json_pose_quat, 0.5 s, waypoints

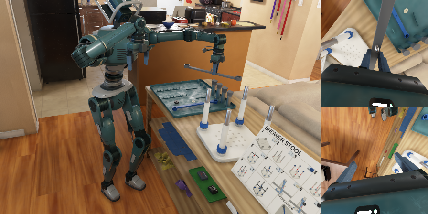R 375 -177 479, 0 0 -100, 0 100 0, 110. L 558 338 350, -1 0 -100, -14 99 0, 21. Base. Camera 1230 -1067 909, -54 69 -48, 77 63 4
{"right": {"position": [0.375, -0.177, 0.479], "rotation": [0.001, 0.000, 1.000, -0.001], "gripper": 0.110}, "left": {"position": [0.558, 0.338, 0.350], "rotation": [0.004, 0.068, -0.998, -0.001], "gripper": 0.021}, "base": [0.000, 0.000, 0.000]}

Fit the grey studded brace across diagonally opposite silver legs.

{"right": {"position": [0.377, -0.178, 0.478], "rotation": [0.000, 0.000, 1.000, 0.000]}, "left": {"position": [0.559, 0.337, 0.350], "rotation": [0.005, 0.068, -0.998, -0.002], "gripper": 0.000}, "base": [0.123, -0.070, -0.002]}
